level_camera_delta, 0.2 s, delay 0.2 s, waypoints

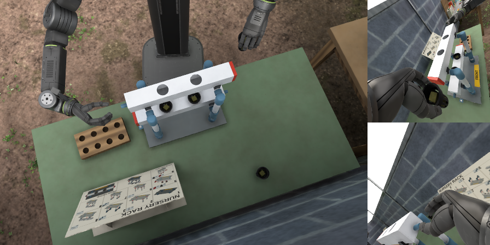R -267 867 265, 95 0 31, 31 0 -95, 24, tips 12 21 105, 18 58 105, 4 57 106, -10 58 102, -23 60 92. L 204 785 487, 1 100 1, 38 -1 92, 45, tips 13 -9 105, 18 -66 105, 3 -67 106, -11 -60 102, -23 -62 92. Base. Camera 1215, 0 97 25, 100 0 0

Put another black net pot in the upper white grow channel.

R499500500499501500499t500500500i500499500m500499499r500501500l500500501 L410470440499504501486t500490499i500505499m500504499r500500500l500500500 B500500500
